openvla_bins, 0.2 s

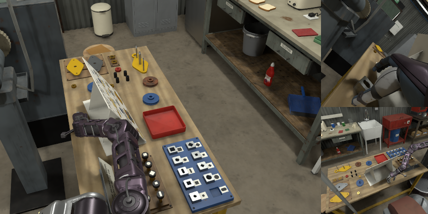R -380 87 1393, -13 48 87, -30 -85 42, 70, tips 25 -5 105, 17 74 106, 4 81 106, -8 34 55, -18 33 50. Base. Camera 1843, 1 -76 -65

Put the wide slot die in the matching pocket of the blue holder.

128 128 128 128 128 128 255 133 127 127 128 130 128 128 132 128 128 128 128 128 128 128 128 128 128
